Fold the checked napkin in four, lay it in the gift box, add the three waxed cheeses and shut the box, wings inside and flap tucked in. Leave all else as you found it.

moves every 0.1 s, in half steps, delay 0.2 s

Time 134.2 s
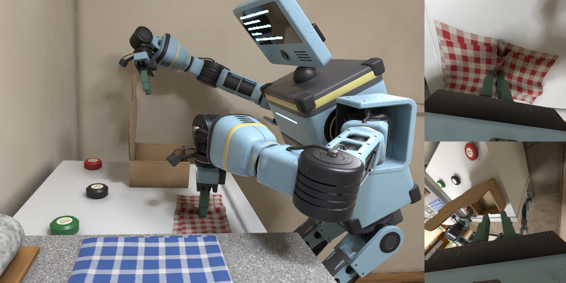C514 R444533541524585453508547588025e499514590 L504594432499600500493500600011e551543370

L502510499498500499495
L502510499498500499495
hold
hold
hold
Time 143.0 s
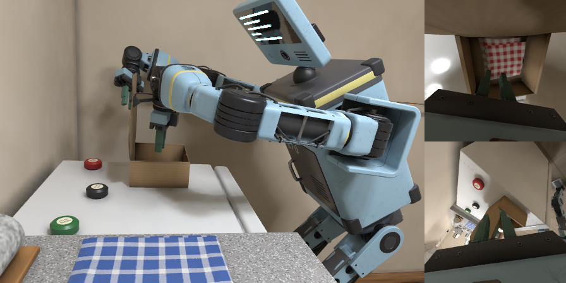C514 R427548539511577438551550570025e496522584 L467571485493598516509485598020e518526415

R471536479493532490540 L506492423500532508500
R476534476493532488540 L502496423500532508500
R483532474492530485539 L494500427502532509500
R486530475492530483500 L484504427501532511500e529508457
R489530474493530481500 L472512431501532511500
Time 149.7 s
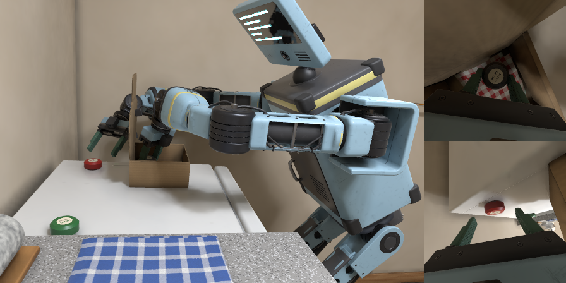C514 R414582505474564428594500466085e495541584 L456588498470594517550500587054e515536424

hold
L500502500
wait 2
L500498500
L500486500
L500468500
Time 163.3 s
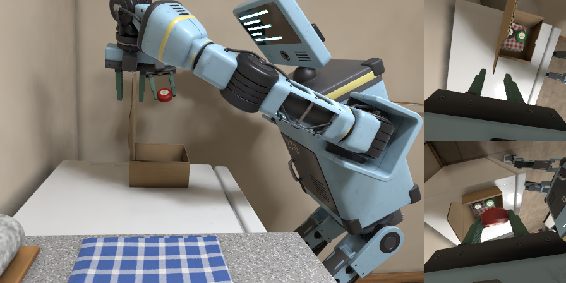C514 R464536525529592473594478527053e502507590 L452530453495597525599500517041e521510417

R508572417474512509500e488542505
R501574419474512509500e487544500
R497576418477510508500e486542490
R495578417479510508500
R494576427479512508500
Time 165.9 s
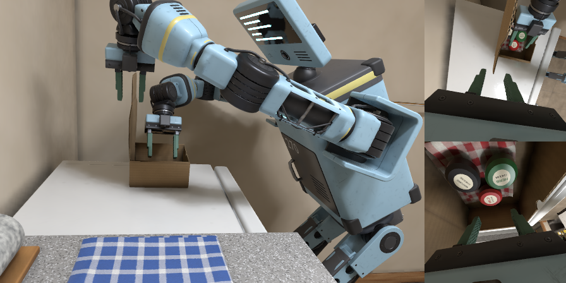C514 R469575484512582444596506529066e495528585 L452530453495597525599500517041e521510417

R508496502497468516500
R508502502498468514500
R507498504498468514500
R507500504497468516500
R507500504497468516500
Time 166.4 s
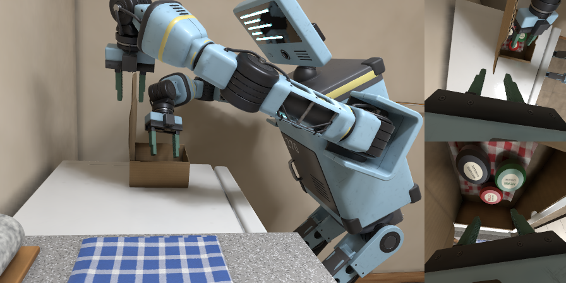C514 R471574485517583447581519556066e495529584 L452530453495597525599500517041e521509417

R509500505498468514500 L500500500
R509500505500468515500
R507500504500468515500
R507498506498468514500
R504496507497468516500e500494500
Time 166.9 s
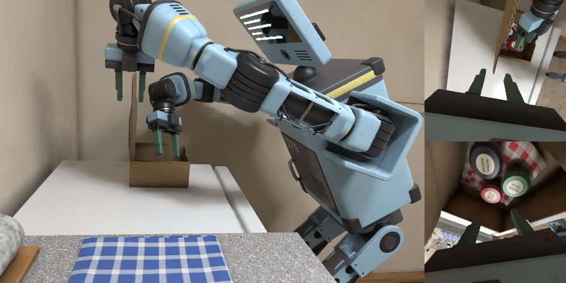C514 R473574487520585452556531577066e495531583 L452530453495597525599500517041e521509417

R504494509497468516500
R503492511498468514500
R501490511498468514500
R499490512498468514500
R499486512498468514500
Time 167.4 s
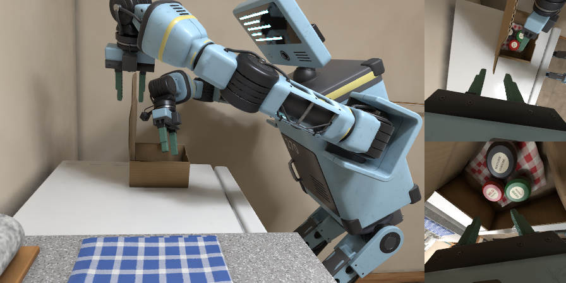C514 R474573489522587456525538589066e495530583 L452530453495597525599500517041e521510417

R498484514499468516500
R496482515499468516500
R492476519498468514500e503486505
R491472522498468514500e503482505
R489468524498468514500e504482507
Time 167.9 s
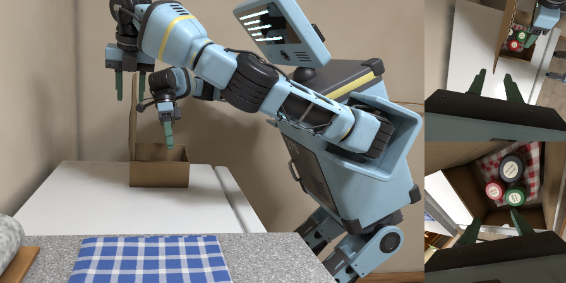C514 R474569492522590461494541591066e495529582 L452530453495597525599500517041e521510417

R486462525498468514500
R485460529498468514500
R483454530498468514500
R478450533498468514500
R477448535498468514500
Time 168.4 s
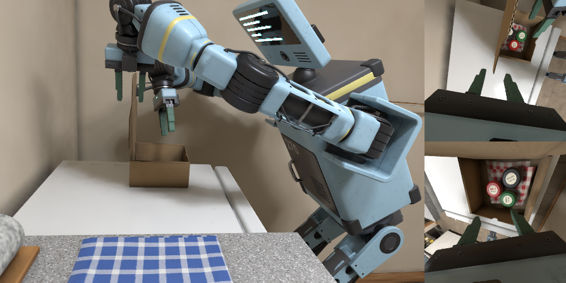C514 R470558500521592466458539582066e495525584 L452530453495597525599500517041e521510417

R475444536497468516500
R472442538497468516500
R473444536498468514500e507466498
R473446534500468515500e507468496
R476448533500468515500e506472493
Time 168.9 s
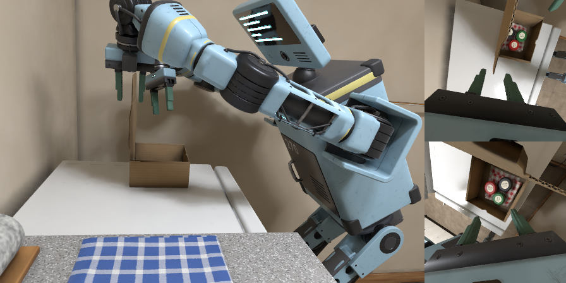C514 R463543510517594470430533564066e497519585 L452530453495597525599500517041e521510417

R475454530498468514500
R475458528497468516500
R476462526497468516500
R476466524498468514500
R475472522498468514474e503476488
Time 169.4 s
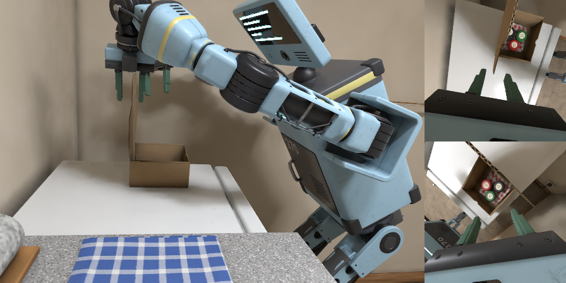C514 R456530519513595473410523538066e498512583 L452531453495597525599500517041e521510417

R466472523498468514500
R460472524500468515500
R458494515500468515500
R460516503498468514500
R464530496498470514500
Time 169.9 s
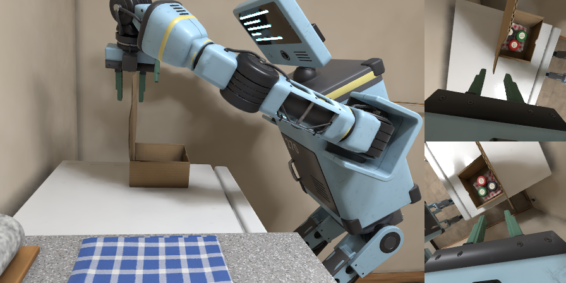C514 R448522525509596474401511508040e499506579 L452530453495597525599500517041e521510417

R467530492498472514500
R476522495499480510500
R487514496500488506500
R494506498
hold
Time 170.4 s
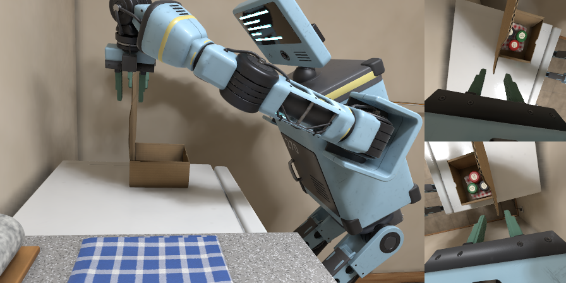C514 R440528525505597474401501485040e497508574 L451531453495597525599500517041e521510417

hold
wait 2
R501514496 L499514504
R502530492 L500530508499498502500
R503548488 L499548512e502526473
R504556485499500502500e497528526 L498556514
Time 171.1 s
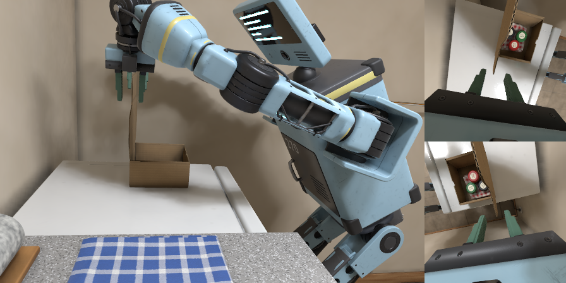C514 R439529524504597475401499483040e497509574 L452531453495597525599500517041e521510417

R504552487e496524520 L496552513
R503536490e499518512 L497536510
R501520496 L499518504
R501504498
hold
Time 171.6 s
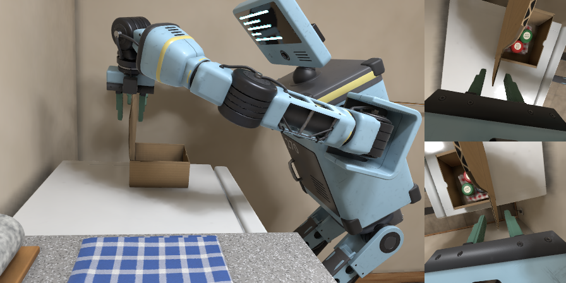C514 R440542521503597475401499483040e496516579 L451544456494597525598501518041e520517412

R500500500500500500460 L500502500500500500460
L500502500
hold
hold
hold
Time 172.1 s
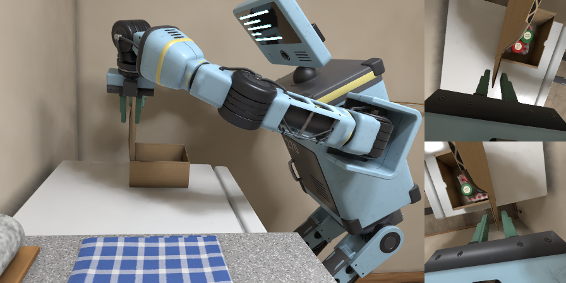C514 R440544521503597475401499483020e496517579 L451545457494597525598501518016e520518412

hold
hold
hold
R502500501500504500500 L502500501500494500500
R502500499498510499500 L504500501500488500500
R506500500498520499500 L506500502500482500500
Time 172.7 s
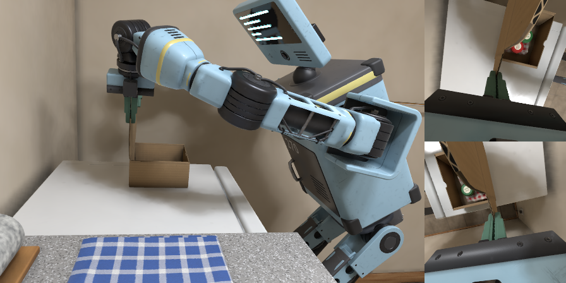C514 R440544521503597475401499484002e496517579 L451545457494597525598501518002e520518412

R509500498498528499500 L507500504500474500500
R511500499499532498500 L509500505500468500500
R513500498499534498500 L510500507501464498500
R514500496499536498500 L510500507501464498500
R514500496498538499500e506494521 L510500507501464498500
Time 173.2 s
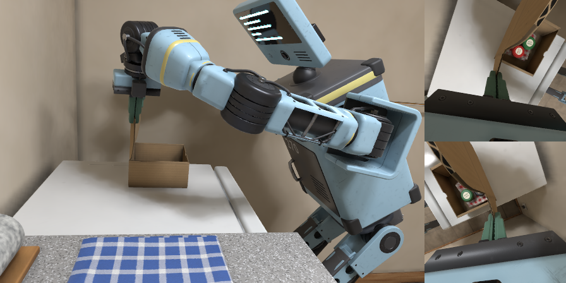C514 R442544521497597474400499507002e497517583 L453545457489597523592501540002e522519408

R514500496498536499500e506488516 L510500509500464500500
R512500493498536499500 L510500509500464500500
R512498493499536498500 L510500509501464498500
R512498493499536498500 L509500511501464498500
R512500493500536500500 L507500510501464498500e501486502
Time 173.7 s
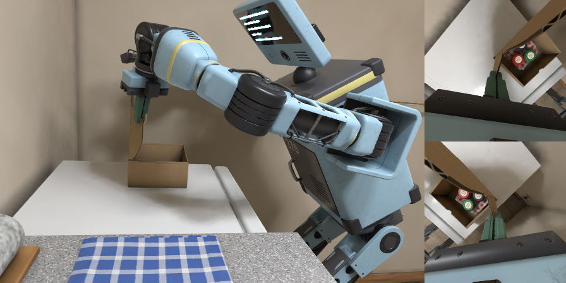C514 R445544520489597476409499541002e498516588 L456545459481596519573501569002e523519404

R511498491500536500500 L507500510500464500500
R511500491500536500500 L507500510500464500500
R511500491500536500500 L507500512500464500500
R511500491498536501500 L507500512500464500500
R511500491498536501500 L507502512499464502500
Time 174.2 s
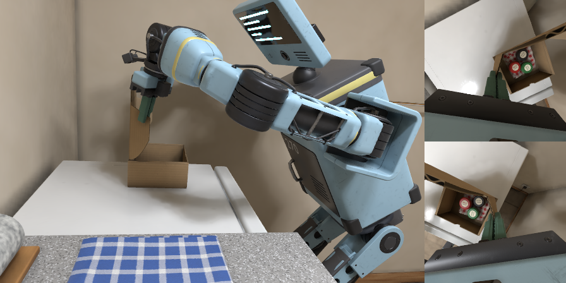C514 R448544518482597481428500569002e499514589 L458545462476596512545500589002e524517404

R511500491499536504500e503486497 L507502512501466502500
R513502491498536506500e504484499 L509502513501466504500
R513502491496536505500 L509502513501464504500
R513504491496534507500 L509504513501464504500
R517506492495534511500 L511506512502466509500
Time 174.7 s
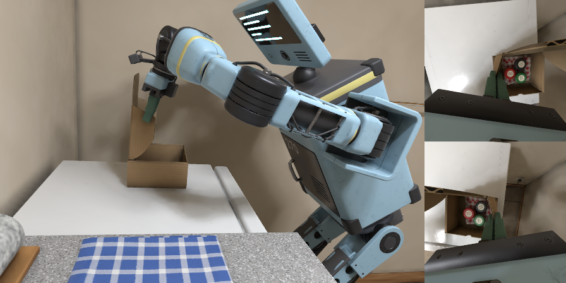C514 R452544515473595488455499590002e500511588 L460545466470595503513501599002e523515406

R521508492491532516500 L515508513502468515500
R521510494491530518500 L517510513501470517500e502492499
R520512495490530520500 L519512512501470519500
R524516497489526524500 L522516509500478523500
R525520499488522528500 L525522507496488528500
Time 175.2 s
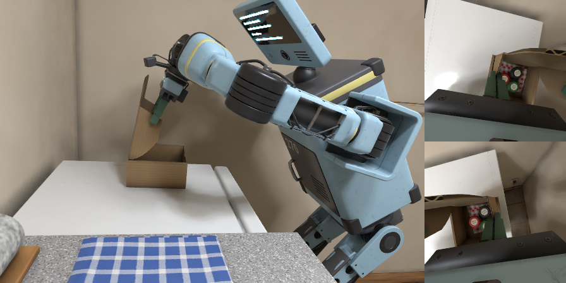C514 R457546512458590493484500599002e500510589 L464547470457590493483500599002e523514407

R527522500488518528500 L528524504495494530500
R527524502488516528500e503504511 L528528504493496531500
R526526503489510530500 L524530503492496533500e501504498
R526530505490504533500 L525532501492496535500
R526532505490502533500 L521534500492498535500
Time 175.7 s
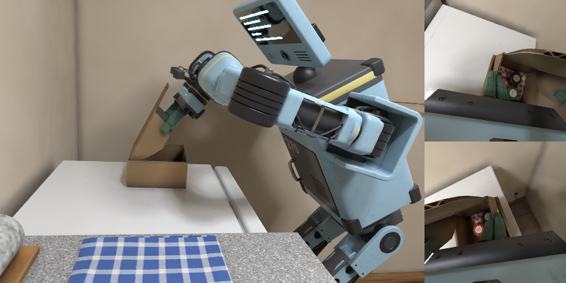C514 R463551512436576494500507600002e501511592 L471552472436576487476496597002e525515404

R523534507492502533500 L518536501492498535500
R519534506492500533500 L517536499492496535500
R517536505490500533500e488532484 L513538498492496535500
R517536505491500531500e487530482 L511536499492496533500
R516532503492500527500 L509532498493496529500
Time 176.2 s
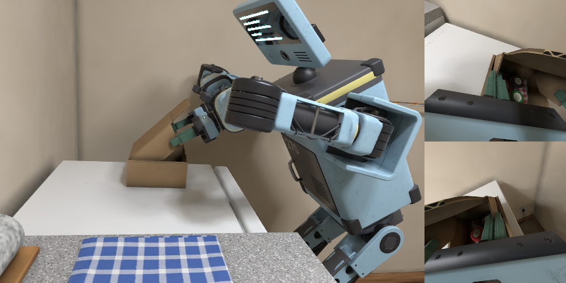C514 R469561513412547491497514599002e499518591 L477562473413547484478493597002e523519405

R512524501494500521500 L505524497494496521500
R508514502495498511528 L503514497496498513528e493508517
R506508502496498505500
hold
hold
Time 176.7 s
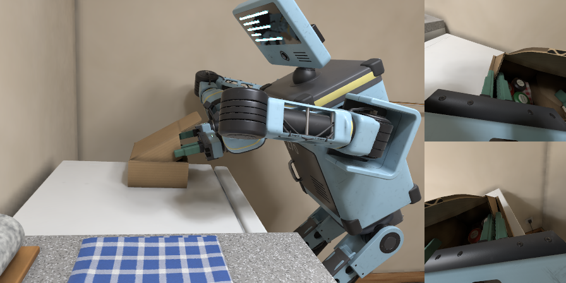C514 R472567513405529489494517598005e496525586 L480568473406528483480492598009e519525411

hold
hold
R504498501501500496500 L506500502501498496500
R512494501503500490500 L512496501501498490500
R524490503503500482500 L524492503501500482500
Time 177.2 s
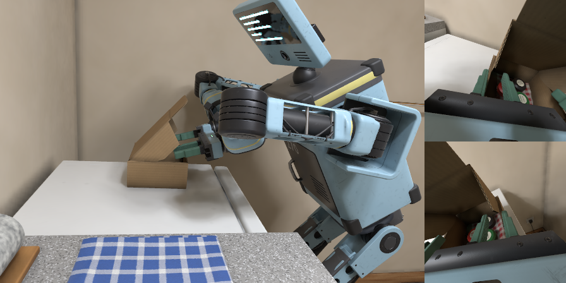C514 R472567513405528489494518598030e496526586 L480568473406528482479492597030e519525411

R532484505503502474500 L530486503503502476500
R535470510502506471500 L531478501499506477500
R531454515500510471500e513458514 L526470497491510481500e513462477
R526438518498514470500e521432514 L517464490485518487500e523454471
R522424519496518472500e527420514 L510460486479524492500e530454461
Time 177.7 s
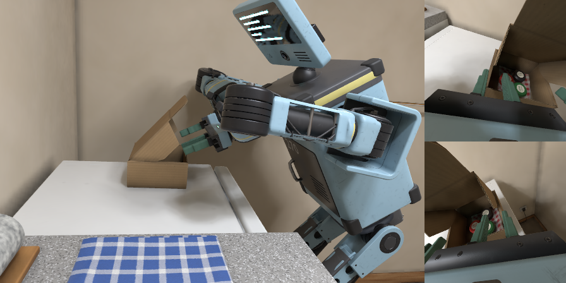C514 R480562515412547492500517599030e497522588 L487564473412544484481497598030e521523409

R519420520493522473500e527434516 L509460484479524494500e533458458
R519420520494522471500e525450514 L507456483479524494500e538458457
R515426521494522471500e522460511 L506456485477526493500e543460454
R509430519496522472500 L507458483477526493500e545466455
R500438515495522474500 L507458483479526494500e548468458
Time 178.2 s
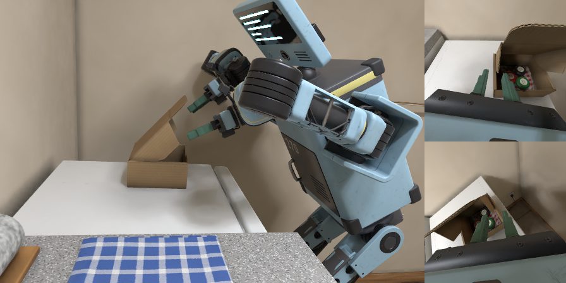C514 R486541520428569503522520595030e504505593 L489553469413549494503517598030e529511399

R488446513493522473500 L506458485479526494500
R473456513492522477500 L506462487478526496500
R457464510490526483500 L505464491476526495500
R436478506490530491500e503488490 L504466493477526493500
R418488503488532497500e503484488 L504468495479526494500e529494479
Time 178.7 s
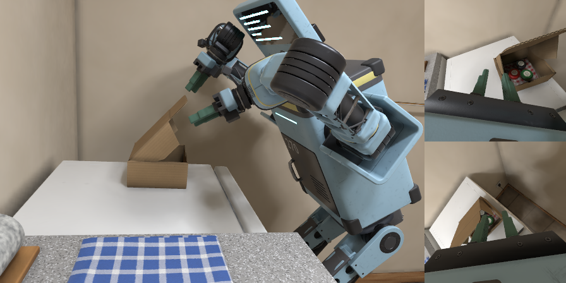C514 R484526524446584510544518588030e507499593 L491543466415552504526535590030e541503387

R408500502488530499500e494498484 L502472499479524494500e515506484
R399514497488528499500e483512474 L501476502477526493510e511504491
R399528489488528497500e476520462 L498476508476526495500
R408536481488530497490e474522453 L497474512478526498500e502496501
R422542473485528496500 L496478522480526498500
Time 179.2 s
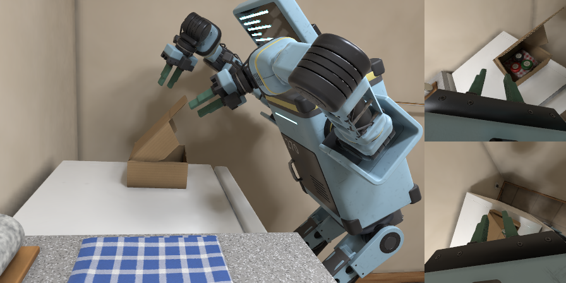C514 R459525525457589514570523568030e506498589 L492534465421559513550552569040e548501381

R435546466481524492500 L493482529480526498500
R451548461479518487500 L490486541477528500500
R464550458475514484500 L490494547477528500500
R472552452474514482500 L489498551480528498500
R478554448474514482500 L487500552480526498500
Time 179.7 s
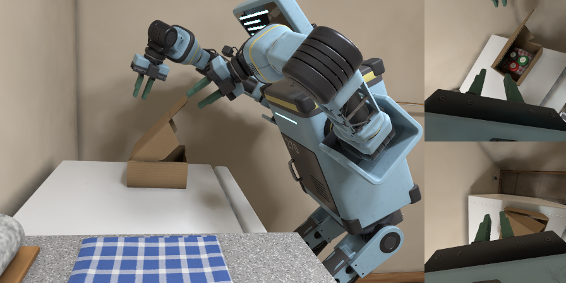C514 R441537517469595508586525546020e499505576 L490529473426564520566563542040e546498385

R485556444474512482500 L486502548482524499500e476486539
R490558443474512482500 L488502542484522499500e482486534
R492556441474514482500 L493500529487516500500
R493556440474514482500 L496500520492510500500
R492558441474512482500
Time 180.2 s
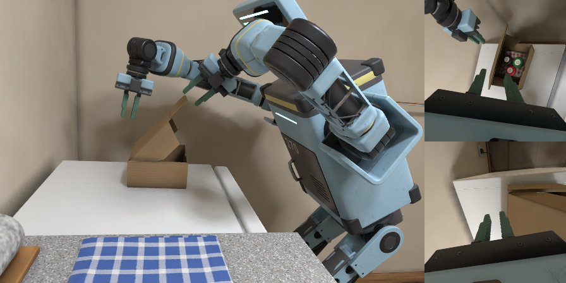C514 R436552502486598486594518528020e494516565 L487529486432569524573567514040e539495395

R493556446476512483500 L499500502500502500500
R495554459481510486500e498530479
R498552472488506492500e497526489
R504554487493504494500
R509554496498502493500
